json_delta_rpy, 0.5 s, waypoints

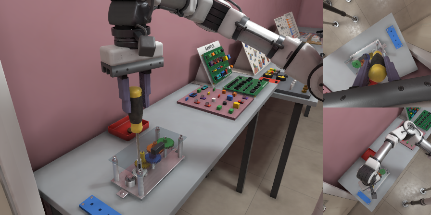R 414 471 1058, -3 -1 -100, -1 100 -1, 33. Base. Camera 12 692 1275, 73 -52 -44, -58 -82 1

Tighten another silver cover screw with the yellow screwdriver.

{"arm": {"position": {"x": -0.7, "y": 1.2, "z": 0.8}, "rotation": {"roll": 0.4, "pitch": 0.1, "yaw": 68.8}, "grip": 0.21}}
